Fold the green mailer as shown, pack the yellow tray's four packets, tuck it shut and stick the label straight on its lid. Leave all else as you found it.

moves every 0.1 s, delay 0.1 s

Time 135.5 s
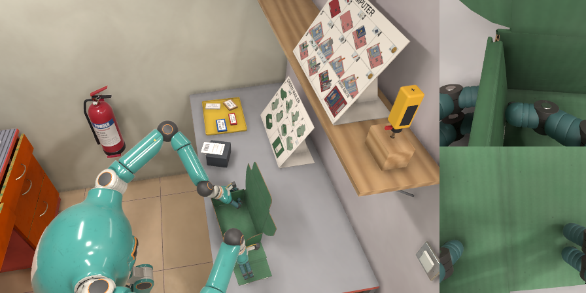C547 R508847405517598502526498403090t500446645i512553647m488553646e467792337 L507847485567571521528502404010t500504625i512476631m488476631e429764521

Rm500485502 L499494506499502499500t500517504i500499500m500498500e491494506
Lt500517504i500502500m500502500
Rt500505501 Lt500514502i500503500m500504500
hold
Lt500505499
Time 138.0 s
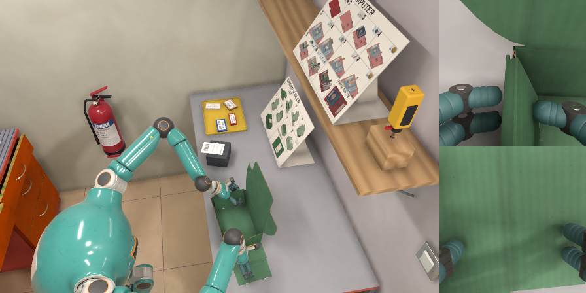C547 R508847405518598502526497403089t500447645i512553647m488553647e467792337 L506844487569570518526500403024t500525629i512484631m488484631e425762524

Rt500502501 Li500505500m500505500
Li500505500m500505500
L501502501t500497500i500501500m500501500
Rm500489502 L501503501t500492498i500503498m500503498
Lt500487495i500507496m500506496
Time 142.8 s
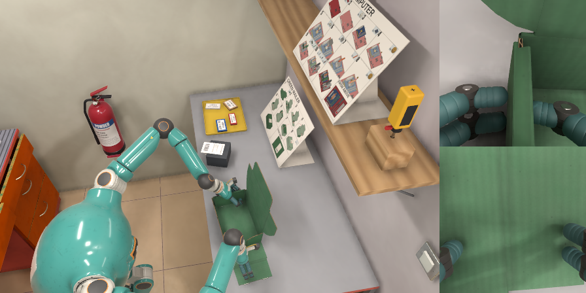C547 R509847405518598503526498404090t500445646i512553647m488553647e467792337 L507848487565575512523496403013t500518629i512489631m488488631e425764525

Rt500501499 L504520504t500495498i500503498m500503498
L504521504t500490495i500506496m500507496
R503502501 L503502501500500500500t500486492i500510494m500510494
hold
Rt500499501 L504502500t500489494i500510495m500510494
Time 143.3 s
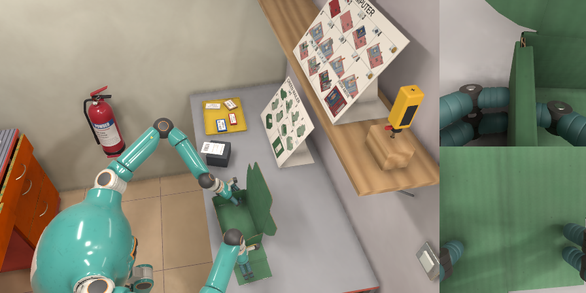C547 R509847405518598502526497403090t500446645i512553647m488554646e467792337 L507848487562578510523495403005t500513628i512491629m488491630e425763525

Lm500510495
hold
Rm500499500
L500504500t500495498i500505498m500505498
L501507501t500501500i500499500m500499500
L501510502t500502500i500498500m500498500
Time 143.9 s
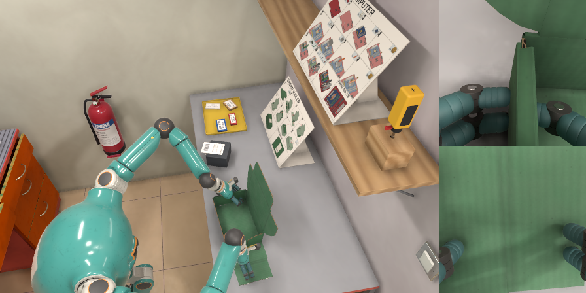C547 R509847405518598503526498403090t500446646i512553647m488554646e467791336 L508848487564576511523495403005t500513628i512492630m488491630e425764525

L502513503t500503500i500497500m500497500
Rt500499500 L502516503t500503500i500496500m500496500
L503518504
L503519505t500502500
hold
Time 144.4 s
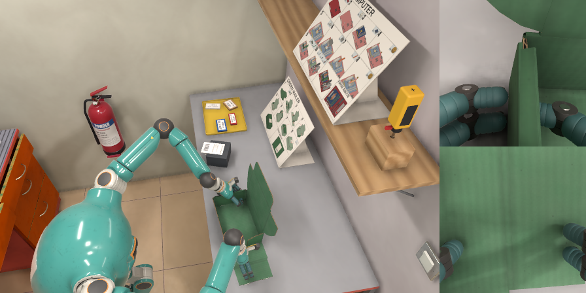C547 R509847405518598503526498403090t500446646i512553647m488554646e467792337 L508849488563577510522494403013t500517628i512487630m488487630e425764525

hold
Lt500499499
hold
Li500499500m500499501
L500508499505497497500t500507500i500489500m500487501
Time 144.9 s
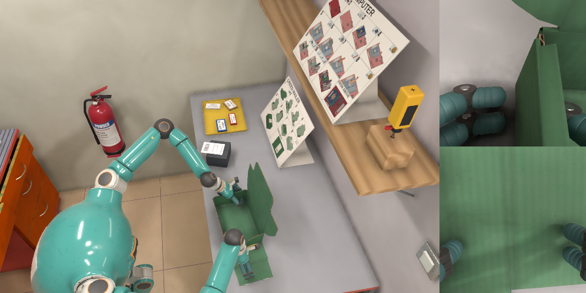C547 R509847405518598503526498404091t500446646i512553647m488554646e467792337 L508851489564577508521493402016t500520628i512487630m488487629e425766526

L499503499507496496500t500511502i500488501m500484502
Rm500499501 L498498498507496494500t500511502m500483501
L498494498507496493500t500508501m500490500
R500502500 L498491497506497494500t500504501i500498500m500499500e504496495
Rt500500499m500497500 L498489495m500504500
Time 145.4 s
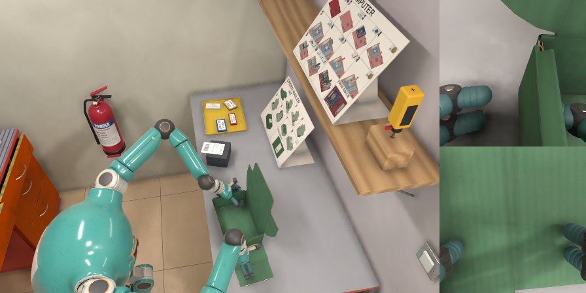C547 R509847405518598503526498404091t500445646i512553647m488555647e467791336 L508849489567573515524498403043t500532630i512475631m488470631e425766526

L498488493t500499500
Rt500503500i500498500m500498500 L499488493502498499500t500497499
Rt500507501i500495500m500495501 L499491494t500496499
Rt500506501 Lt500496499
Rt500503500i500498500m500497500 Lt500496499
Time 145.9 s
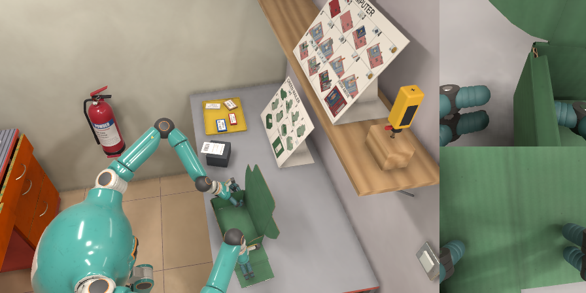C547 R509847405518598502526498404087t500448645i512551647m488554647e467791337 L507844486569570518525500403042t500533630i512474631m488473630e425763524

Rt500501500i500501500 Lt500496499
Rt500499500i500502500m500499500
Rt500498500i500503500m500499500 Lt500497500
hold
Rt500497500
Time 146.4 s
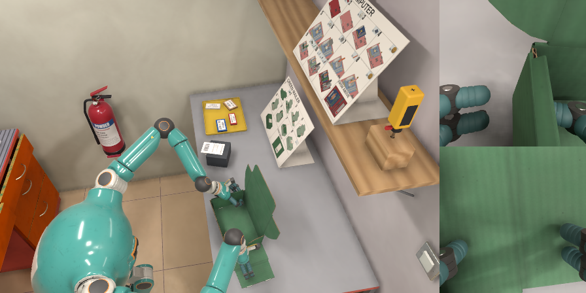C547 R509847405518598502526498404084t500450646i512550647m488553647e467791337 L507843486570570518525500403038t500529630i512474631m488474630e425763524

Lt500498499
Lt500501499i500497500m500498500
R501502500i500501500 L500500501t500503499i500496500m500496500
L500500503t500504500m500497500
R502502501 L499500505t500504500
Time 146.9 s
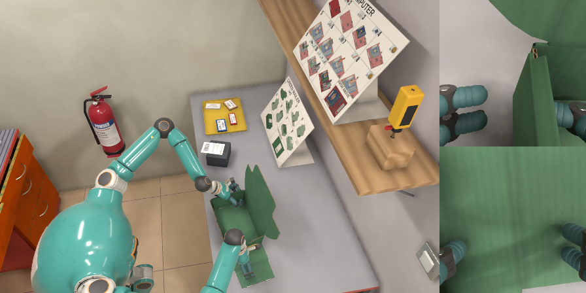C547 R509847405518598502526498404087t500448646i512552647m488552647e467791337 L507843486570570518525500403042t500531629i512472631m488471630e425763524

R503502501 L499501506t500503501
R503502501m500501500
Rt500499500 Lt500500501
R501502500 L500501501t500499501
hold
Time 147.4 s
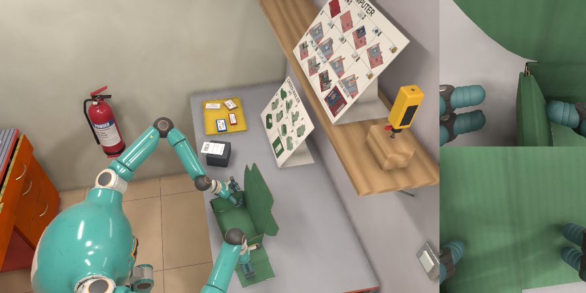C547 R510847405518598502526498404088t500447645i512552647m488552646e467791337 L506843488569569519526500403048t500535631i512470631m488470630e424763525

Lt500498500
hold
Lt500498500
L499500501t500497500
hold
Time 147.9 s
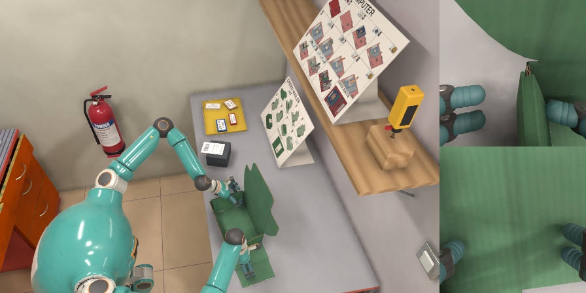C547 R510847405518598502526498404088t500447645i512552647m488552646e467791337 L506843488569569519526500403047t500534631i512470631m488470630e424763525

hold
hold
R502495500 L500497500t500499501i500497501m500497501
R503488500 L499494499t500503510i500488512m500488512
R502483501t500499500i500501500 L498493499t500522517i500482515m500482515
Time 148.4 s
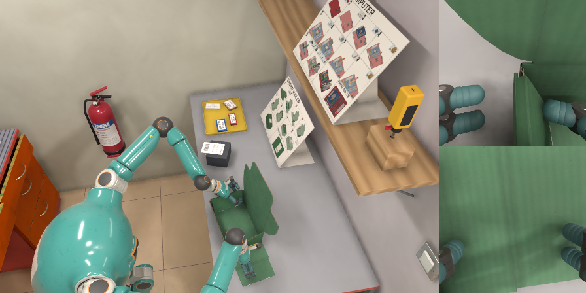C547 R511846405518598502526497404088t500447645i512552647m488553647e467791337 L506842488569569519526501403047t500533632i512469632m488469632e424763526

R502480501 L498492499t500526514i500487511m500487511
R503467499500499500500 L496486499t500520506i500493505m500493505
R503454497500497500500 L494480499500500501500t500507500i500495502m500495502
R502451498500497500500 L493482500500499505500t500499497e493485499
R500455505500497499500 L493486501500498509500t500494497i500498500
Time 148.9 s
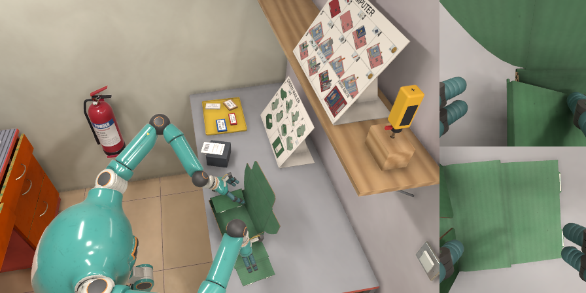C547 R512828405518598503529498404089t500446646i512553647m488553647e467783338 L503835488568571519526501403093t500559648i512450647m488450646e420760527

R495472524501498497500 L493488501500498512500
R490488542502499495500 L492489502500497514500
R487494551502500494500 L492489503501497514500
R486495551503500494500 L492490502501497514500t500498500
R486496551503500494500 L492490502500497514500
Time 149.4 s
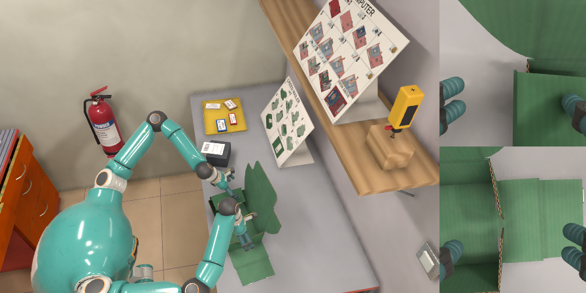C547 R508816424526597506531498405089t500446646i512553647m488553647e467776350 L499829489549584523529509405088t500554646i512449646m488449647e419752524

R487497550503500494500 L493489502500497513500
R487504548502500496500 L493490502501497513500
R488513546501500497500 L492490502501497514500e506493489
R489523543 L492490502500498514500e506493489
R490530538 L491491502500498512500
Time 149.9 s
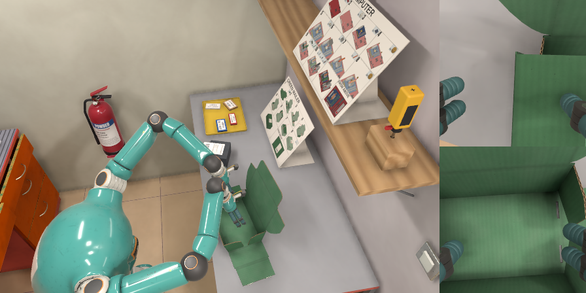C547 R502818448533594509531498405089t500446646i512553647m488553647e465776372 L494824490526593526531518407086t500552646i512449646m488449647e422749519

R494540523 L485497502500498507500
R498545507 L481504501
R500529500 L487504500
R499509500
R500501500 L499501500
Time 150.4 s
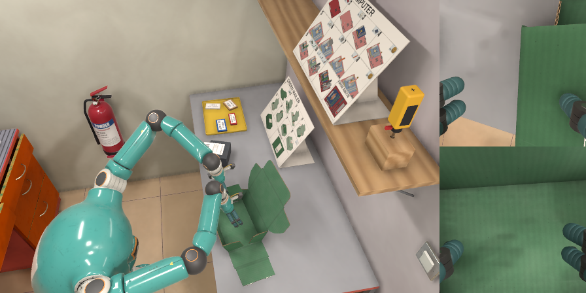C547 R500837459533594509531498405089t500446646i512553647m488553647e463785381 L487822491515595527531521407086t500552646i512449646m488449647e420747520

hold
Lt500501499
hold
R500494498501499500500t500492500i500508500m500508500 L500500502t500493499i500509498m500509498
R501485494t500488500i500514500m500514500 L499498506t500488494i500512493m500512493
R502478491501499501500 L499497508t500489493i500513490m500513490
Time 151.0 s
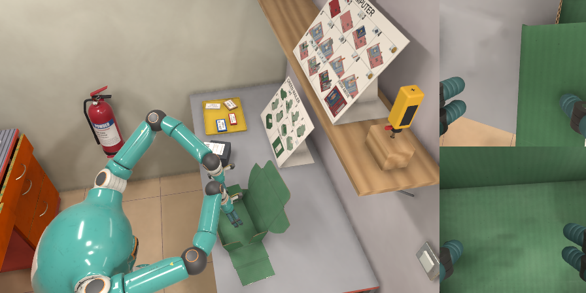C547 R500837459533594509531498405090t500446646i512553647m488553647e463785380 L486823491515595527531521407085t500552645i512449646m488449646e420747520

R502476490t500493500 L498497509t500493493i500513487m500513487
R504474487501501501500t500496500 L499499507497499500500t500491490i500511490m500511490e493508511
R507468483501504501500 L500503503490499498500t500491496i500499501m500499501e489513517
R508472482501511503500 L501506501485500496500t500493499i500501502m500501502
R506487485502521505500 L501506500484501495500t500503501i500502498m500502498
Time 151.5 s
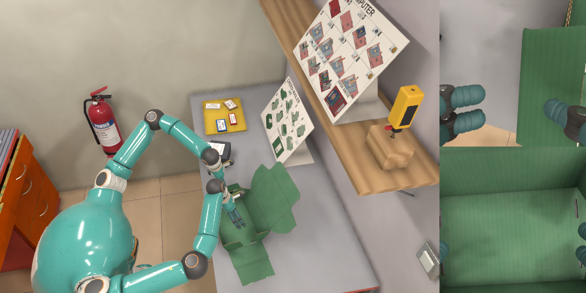C547 R502822451532594511530501404117t500432646i512566647m488566647e465778374 L486822495516597520532514406046t500533633i512469633m488469633e416751525

R506498487502527507500 L501507501483501495500t500502496i500502496m500502496
R507501488502529507500 L501507501483500495500t500499496i500501497m500501497
R506501489503528507500 L501507500484500495500t500496497i500501499m500501499
R506501488503528507500 L501507500484501495500
R506501487502529507500 L501507500483501495500t500499499i500503499m500504499
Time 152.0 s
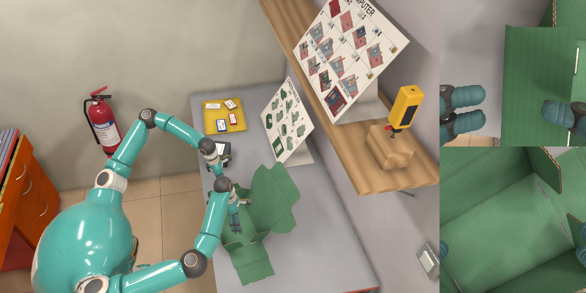C547 R505818444524597503482507402117t500432646i512566647m488566647e464776374 L487826494524596489531482407043t500531630i512471631m488471631e407758535

R506501488502528506500 L501508500483500495500t500499500i500501500m500501500
R506501488503528506500 L501507500484500495500
R507501486503529507500 L501507500484500495500
R507501486503529507500 L501508500484500495500
R506501487502528507500 L501508501484501495500
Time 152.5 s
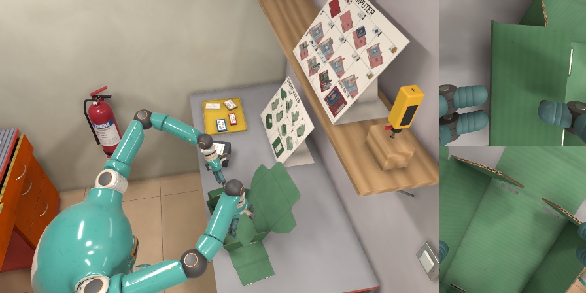C547 R508819437511599499432506427117t500432646i512566647m488566647e464777375 L488830493532586460527451417040t500529630i512472631m488472631e399765541

R507505483502524506500 L501508500483501495500
R510511475502518504500 L501508500483500495500
R509511477501511502500 L501506500488500496500
R505505488
R501501498
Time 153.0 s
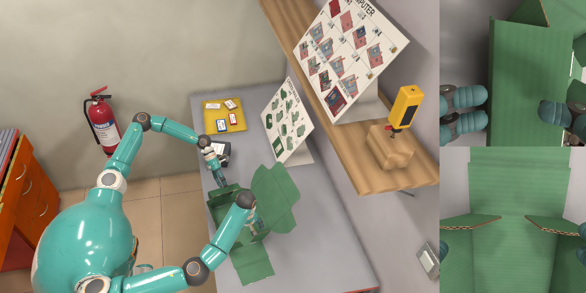C547 R512822426501600500409501459117t500432646i512566647m488566647e466780368 L488833493538568437522427435040t500529630i512472631m488472631e396771544

L499500500499500500500
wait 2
Ri500501500m500501500
Rt500498500i500503500m500503500
Rt500495500i500505500m500505500
Rt500494500i500506500m500506500
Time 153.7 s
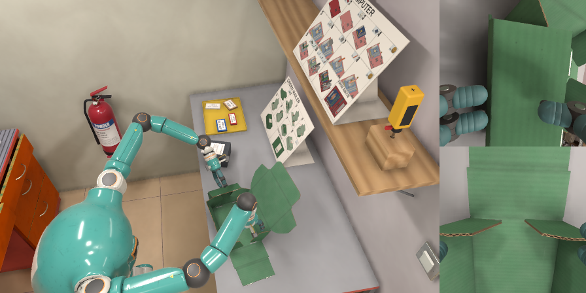C547 R512823425501600500409501460123t500429646i512570647m488570646e466780368 L488833493538566436522426436040t500529630i512472631m488472631e396771544

hold
Rt500498500
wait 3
R502503499t500503500i500499500m500499500
R504506498t500507503i500494502m500494502
R505507498t500503500i500497500m500497500
R505507498t500505501i500497501m500496501
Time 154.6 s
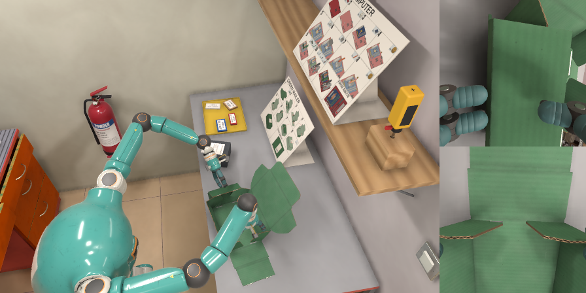C547 R512823425501600500409501459126t500427646i512573647m488573647e466780368 L488833493538566436522426436040t500529630i512472631m488472631e396771544

Rt500513503i500491503m500490503
Rt500499500i500500499m500499500
R500500500500501500500t500506501i500495501m500494501
Rt500493497i500504498m500504498
Rt500500499i500501499m500501499
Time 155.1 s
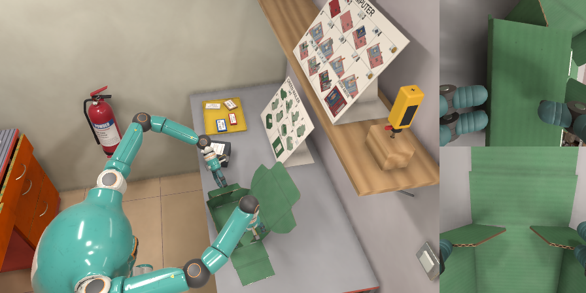C547 R514826425501600500408501460114t500435648i512566649m488565649e466781368 L488833493538566436522426436040t500529630i512472631m488472631e396771544

Rt500494498i500503498m500505498
R501501500500499500500
R501502500500498499500i500502499
hold
hold
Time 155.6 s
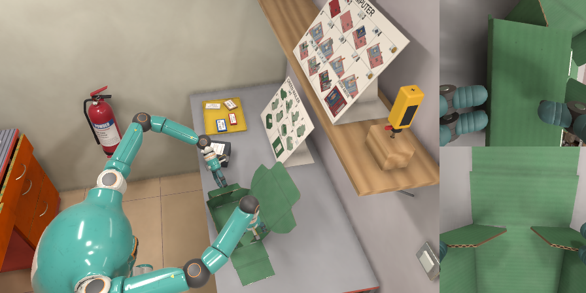C547 R514826425502600500409502459121t500430646i512569647m488569647e466781368 L488833493538566436522426436040t500529630i512472631m488472631e396771544

hold
R500502499
R501505498
R501507499
R500506500
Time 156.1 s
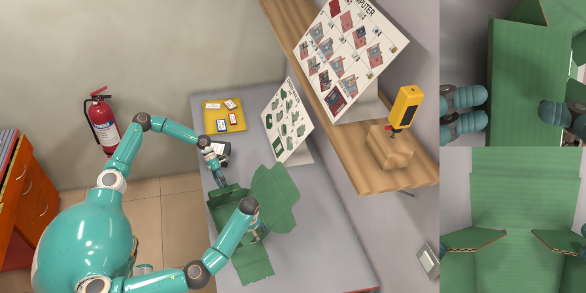C547 R514828424502600500409502459122t500430646i512569647m488569647e467782367 L488833493538566436522426436040t500529630i512472631m488472631e396771544

hold
R500502500
hold
Rt500501499
hold
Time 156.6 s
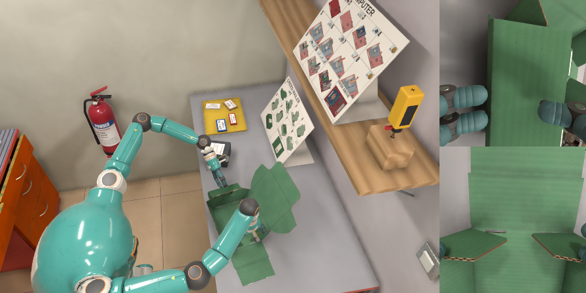C547 R514829424502600500409502459122t500430645i512569647m488569647e467783367 L488833493538566436522426436040t500529630i512472631m488472631e396771544

R499499500
R500495500
R500492501t500500501
R498494503500501500500
R498499505
R499500504
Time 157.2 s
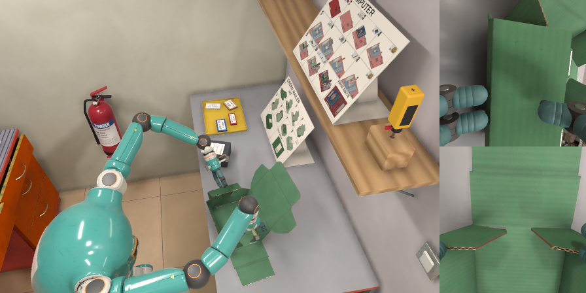C547 R514827425502600500409502459122t500430646i512569647m488569647e467782368 L488833493538566436522426436040t500529630i512472631m488472631e396771544

hold
hold
hold
R499503500500501501500
R499505500
R500505500500501500500
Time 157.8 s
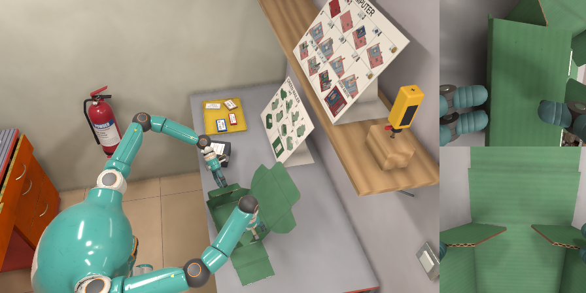C547 R514827426501600500408501460122t500430646i512569647m488569647e466782369 L488833493538566436522426436040t500529630i512472631m488472631e396771544

R500504500
R500504500
hold
Rm500499501
Rm500498501
Ri500496500m500494501
R500504500i500488500m500487500
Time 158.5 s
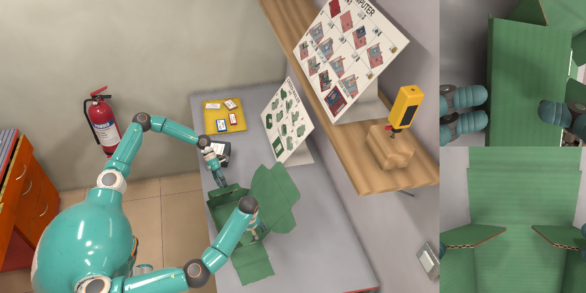C547 R514828426501600500408502461123t500429646i512569647m488570646e466783369 L488833493538566436522426436040t500529630i512472631m488472631e396771544

R500505500i500488500m500488500
R499505499i500501500m500501500
Rt500507502i500502501m500501501
R499505499t500508502
R498506499500499500500t500510501i500496500m500496501
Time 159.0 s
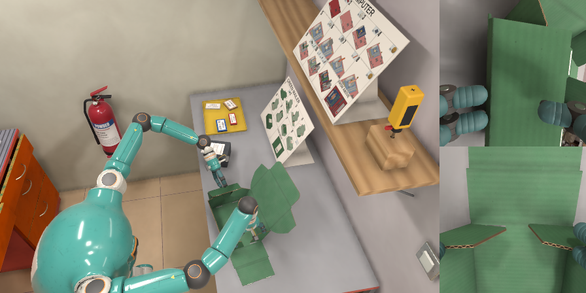C547 R513828426502600501408502461115t500430646i512562647m488563647e467783368 L488833493538566436522426436040t500529630i512472631m488472631e396771544

R498507499t500509501i500495500m500495501
R498508499t500508501i500495500m500494501
R498508499499499500500t500508501i500495500m500494501
Rt500509501i500494501m500494501
R499508499t500509500i500494500m500494500
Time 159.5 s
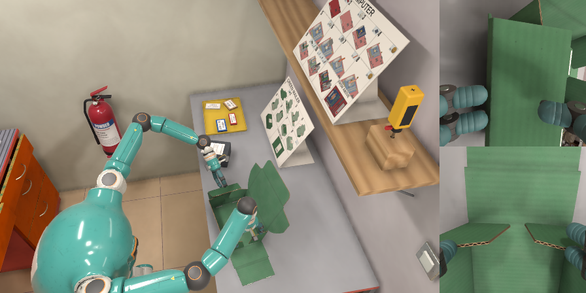C547 R513828425502600501409502460097t500441647i512555647m488555647e467783367 L488833493538566436522426436040t500529630i512472631m488472631e396771544

Rt500509500i500493500m500494500
Rt500510500i500493500m500493500
Rt500511500i500494500m500493500
Rt500510499i500495499m500494500
Rt500503500i500500499m500499500
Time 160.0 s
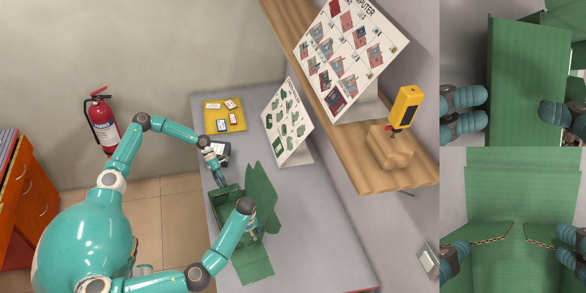C547 R512829425503600501409503459074t500455646i512545648m488547647e467784366 L488833493538566436522426436040t500529630i512472631m488472631e396771544

Rt500496500i500504500m500502500
Rt500493500i500506500m500505500
Rt500492500i500506500m500505500
Rt500494500m500505500
Rt500496500i500503500m500505500
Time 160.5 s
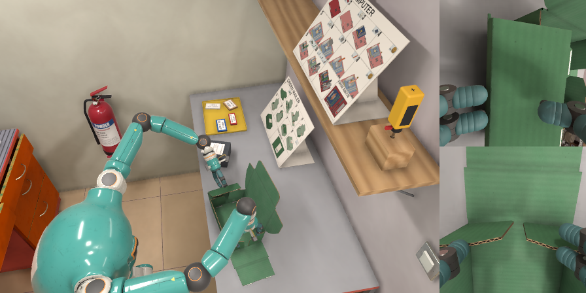C547 R512829425503600501409503460082t500450646i512550647m488548647e467784366 L488833493538566436522426436040t500529630i512472631m488472631e396771544

Rt500497500i500503500m500505500
Rt500497500
Rm500505500
hold
hold
